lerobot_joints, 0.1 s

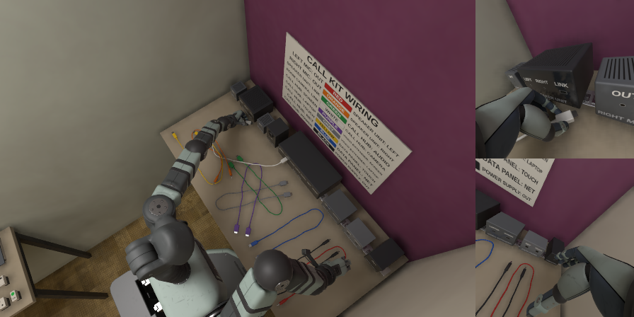R joints 143 -14 -15 129 -17 23 26, 484 -214 208, 8 20 -98, 94 -34 0, 81, tips 13 -10 103, 18 89 104, 3 90 105, -11 90 102. L joints 74 38 4 29 -15 -2 37, 616 562 12, 42 -28 -87, -57 -82 -1, 6, tips 13 -25 104, 14 -50 105, 6 -37 58, -9 -34 51. Torso joints 812. Base. Camera 222 -199 1411, 16 39 -91, 84 -54 -9
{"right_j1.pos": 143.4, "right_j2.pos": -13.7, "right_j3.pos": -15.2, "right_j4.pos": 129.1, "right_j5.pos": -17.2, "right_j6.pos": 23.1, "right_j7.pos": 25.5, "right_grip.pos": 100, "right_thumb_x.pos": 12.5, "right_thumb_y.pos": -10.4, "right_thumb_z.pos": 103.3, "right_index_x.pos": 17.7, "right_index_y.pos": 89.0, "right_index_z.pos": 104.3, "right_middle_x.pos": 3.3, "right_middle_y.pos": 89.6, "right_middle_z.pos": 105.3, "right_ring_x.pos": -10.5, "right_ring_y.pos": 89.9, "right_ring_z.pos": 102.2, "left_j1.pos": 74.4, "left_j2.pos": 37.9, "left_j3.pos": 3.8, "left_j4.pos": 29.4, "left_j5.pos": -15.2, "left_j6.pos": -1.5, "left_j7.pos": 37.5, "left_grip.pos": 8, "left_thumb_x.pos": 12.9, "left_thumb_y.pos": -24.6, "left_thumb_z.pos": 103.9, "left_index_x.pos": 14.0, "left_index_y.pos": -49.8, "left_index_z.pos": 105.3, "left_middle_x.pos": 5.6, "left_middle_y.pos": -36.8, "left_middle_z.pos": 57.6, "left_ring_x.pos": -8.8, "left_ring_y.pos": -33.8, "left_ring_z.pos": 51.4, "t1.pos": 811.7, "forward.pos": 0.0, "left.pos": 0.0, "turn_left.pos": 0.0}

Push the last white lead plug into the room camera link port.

{"right_j1.pos": 143.3, "right_j2.pos": -13.7, "right_j3.pos": -15.2, "right_j4.pos": 129.0, "right_j5.pos": -17.2, "right_j6.pos": 23.1, "right_j7.pos": 25.5, "right_grip.pos": 100, "right_thumb_x.pos": 12.5, "right_thumb_y.pos": -10.3, "right_thumb_z.pos": 103.3, "right_index_x.pos": 17.8, "right_index_y.pos": 89.0, "right_index_z.pos": 104.3, "right_middle_x.pos": 3.3, "right_middle_y.pos": 89.6, "right_middle_z.pos": 105.3, "right_ring_x.pos": -10.6, "right_ring_y.pos": 89.9, "right_ring_z.pos": 102.2, "left_j1.pos": 75.2, "left_j2.pos": 37.9, "left_j3.pos": 3.5, "left_j4.pos": 30.6, "left_j5.pos": -15.2, "left_j6.pos": -1.0, "left_j7.pos": 37.2, "left_grip.pos": 0, "left_thumb_x.pos": 14.0, "left_thumb_y.pos": -35.8, "left_thumb_z.pos": 100.8, "left_index_x.pos": 15.6, "left_index_y.pos": -37.4, "left_index_z.pos": 101.0, "left_middle_x.pos": 5.5, "left_middle_y.pos": -36.8, "left_middle_z.pos": 55.9, "left_ring_x.pos": -8.8, "left_ring_y.pos": -33.7, "left_ring_z.pos": 50.1, "t1.pos": 811.8, "forward.pos": 0.0, "left.pos": 0.0, "turn_left.pos": 0.0}
